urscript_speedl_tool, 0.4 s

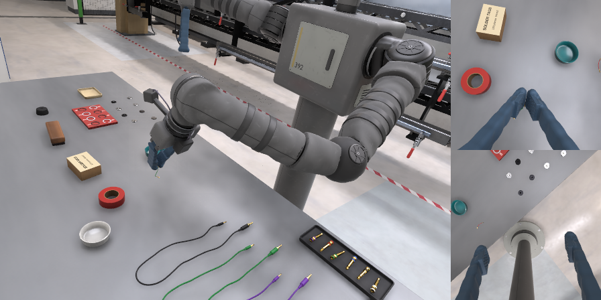R -109 240 1042, 0 100 0, -15 0 99, 124. L -114 438 622, -35 87 34, 69 -1 73, 0. Camera 524, 7 52 85, 99 -14 0

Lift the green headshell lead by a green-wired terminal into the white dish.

speedl(in_tool([0.000, 0.000, 0.000, 0.00, 0.00, 0.00]), a=5) # right
rq_move(0) # right
speedl(in_tool([-0.014, -0.245, 0.004, 0.69, 0.29, -0.98]), a=5) # left
rq_move(255) # left
